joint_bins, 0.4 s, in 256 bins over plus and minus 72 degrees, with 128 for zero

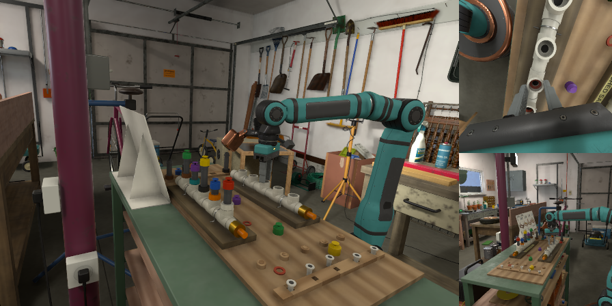R joints 18 -12 108 0 84 48, 511 -144 92, 0 0 -100, 91 41 0, 32. Camera 1126 525 376, -55 -80 -22, -83 55 6

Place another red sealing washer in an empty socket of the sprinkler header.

127 129 125 127 131 121 74
